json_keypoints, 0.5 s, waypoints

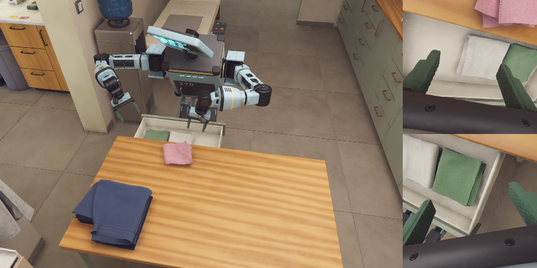R 431 -324 909, 12 41 -90, 51 -81 -29, 98. L 478 81 914, 2 -22 -98, 7 -97 22, 76. Base. Camera 1671 326 2033, -71 -13 -69, -17 98 0
{"right": {"points": [416.2, -372.7, 1017.7, 400.4, -275.9, 926.6, 461.4, -371.3, 891.8]}, "left": {"points": [475.4, 107.3, 1030.7, 481.6, 34.5, 924.1, 475.0, 127.9, 903.1]}, "base": [0.0, 0.0, 0.000]}

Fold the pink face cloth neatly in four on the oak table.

{"right": {"points": [416.4, -372.4, 1018.0, 400.7, -275.6, 926.9, 461.7, -371.0, 892.1]}, "left": {"points": [552.8, 187.8, 1000.2, 569.2, 89.5, 918.8, 556.8, 169.4, 872.9]}, "base": [0.1, -0.1, 0.000]}
